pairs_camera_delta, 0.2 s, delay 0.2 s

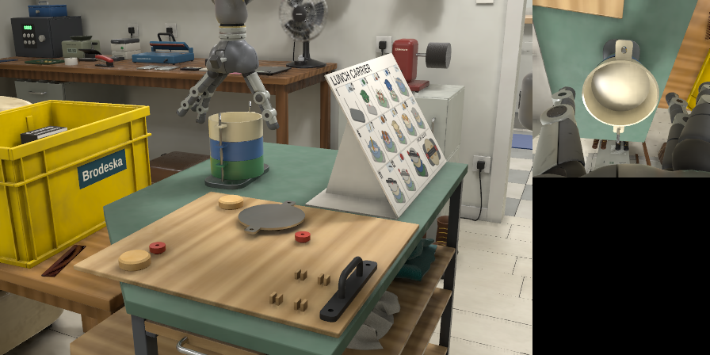R -71 -137 1355, 2 95 31, -91 -11 39, 152, tips 0 -93 176, 30 124 158, 0 91 178, -30 125 157. Base. Camera 415, -2 -95 -30

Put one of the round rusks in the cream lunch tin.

position x=-5 y=-30 z=-24 thumb thumb_x=+0 thumb_y=+0 thumb_z=+0 index index_x=+0 index_y=+1 index_z=+0 middle middle_x=+0 middle_y=+0 middle_z=+0 ring ring_x=+0 ring_y=+0 ring_z=+0 | base forward=+0 left=+0 turn_left=+0.0
